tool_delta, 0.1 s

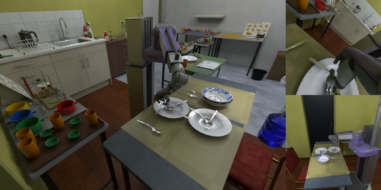R 109 547 753, 3 100 -4, -77 5 63, 6, tips 18 30 104, 18 65 105, 6 37 87, -9 32 79, -19 32 71. Base. Camera 609, -1 53 85, 100 3 0

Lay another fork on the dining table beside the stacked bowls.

R512501522500500497501t500500500i500500500m500500500r500500500l501500500 B500500500
